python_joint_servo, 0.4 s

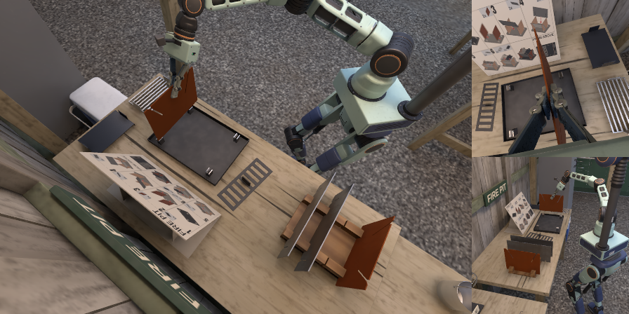R joints 42 74 79 54 -50 65 -40, 763 -67 258, 36 39 -85, 72 -69 -1, 2. Torso joints 376. Base. Camera 689 525 906, -13 -42 -90, -98 19 6
arm.servo_j([0.736, 1.294, 1.371, 0.950, -0.875, 1.129, -0.695])
arm.gripper.move(0.002)
torso.move(0.376)
base.move(0.000, 0.000, 0.000)

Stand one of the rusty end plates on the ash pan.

arm.servo_j([0.676, 1.365, 1.350, 0.779, -0.869, 1.150, -0.811])
arm.gripper.move(0.000)
